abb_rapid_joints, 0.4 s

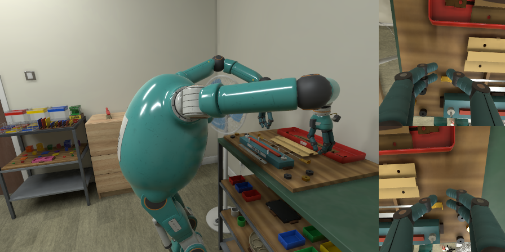R joints 99 69 -80 92 -86 79 -45, 551 -266 929, 8 0 -100, -1 -100 0, 16, tips 0 -17 146, 12 16 147, -12 16 146. L joints 125 45 -113 85 -67 62 -35, 556 101 930, 9 0 -100, -1 -100 0, 16, tips 0 17 146, 12 -16 147, -12 -15 147. Torso joints 447. Base. Camera -149 -908 1280, 24 93 -28, 96 -26 -4
T_ROB_R: MoveAbsJ [98.7,69.1,-80.0,91.9,-85.9,79.4,-45.0], vmax, fine, tool0;
T_ROB_R: g_MoveTo 15.9;
T_ROB_R: Set_thumb [0.0,-17.2,145.7];
T_ROB_R: Set_index [11.5,16.0,147.0];
T_ROB_R: Set_middle [-11.5,15.6,146.4];
T_ROB_L: MoveAbsJ [125.0,45.4,-112.7,85.4,-66.5,61.9,-35.1], vmax, fine, tool0;
T_ROB_L: g_MoveTo 15.5;
T_ROB_L: Set_thumb [0.0,17.0,145.8];
T_ROB_L: Set_index [11.5,-15.8,146.8];
T_ROB_L: Set_middle [-11.5,-15.3,146.6];
Set_torso [447.4];
Set_base [0.0,0.0,0.0];

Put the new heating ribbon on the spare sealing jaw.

T_ROB_R: MoveAbsJ [96.5,71.7,-80.0,97.9,-83.9,80.3,-42.3], vmax, fine, tool0;
T_ROB_R: g_MoveTo 15.8;
T_ROB_R: Set_thumb [0.0,-17.3,145.8];
T_ROB_R: Set_index [11.5,16.5,146.9];
T_ROB_R: Set_middle [-11.5,16.0,146.3];
T_ROB_L: MoveAbsJ [124.2,47.0,-112.7,91.5,-65.5,62.2,-32.2], vmax, fine, tool0;
T_ROB_L: Set_thumb [0.0,16.9,145.9];
T_ROB_L: Set_index [11.5,-16.1,146.9];
T_ROB_L: Set_middle [-11.5,-15.6,146.5];
Set_base [0.1,0.0,0.0];
